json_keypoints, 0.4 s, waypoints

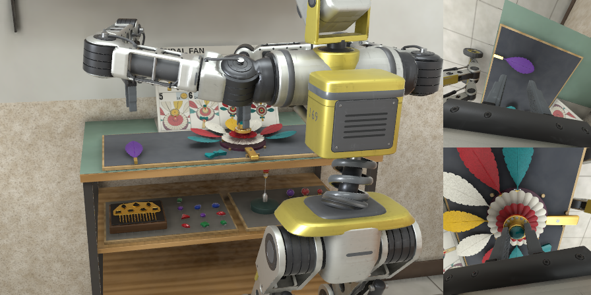R 461 93 79, 0 0 -100, -97 -22 0, 27. L 424 432 163, 1 0 -100, 99 10 1, 40. Base. Camera -1064 510 561, 92 -21 -34, -22 -98 1
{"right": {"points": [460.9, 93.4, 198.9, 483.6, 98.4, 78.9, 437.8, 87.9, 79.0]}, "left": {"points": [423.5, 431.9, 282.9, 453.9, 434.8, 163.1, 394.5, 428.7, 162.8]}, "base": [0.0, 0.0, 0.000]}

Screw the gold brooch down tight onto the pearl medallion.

{"right": {"points": [460.9, 93.4, 198.7, 480.4, 89.9, 78.7, 440.9, 96.5, 78.8]}, "left": {"points": [422.7, 432.3, 283.0, 453.3, 434.9, 163.2, 393.8, 429.5, 162.8]}, "base": [0.2, -0.1, 0.000]}
